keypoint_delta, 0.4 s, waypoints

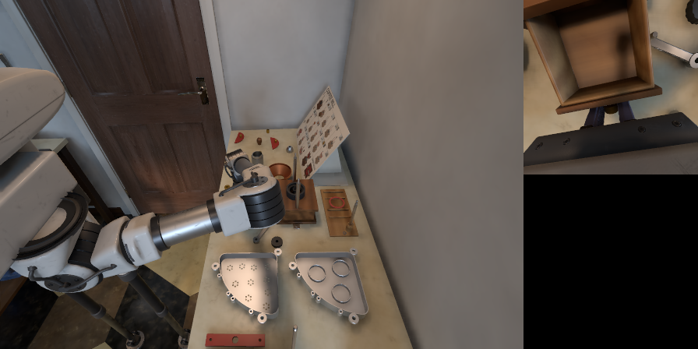R -82 757 666, 13 99 -2, -2 -1 -100, 21. Base. Camera 786, -3 67 74, 100 5 0

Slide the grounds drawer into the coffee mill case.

R535500500501500479502500520
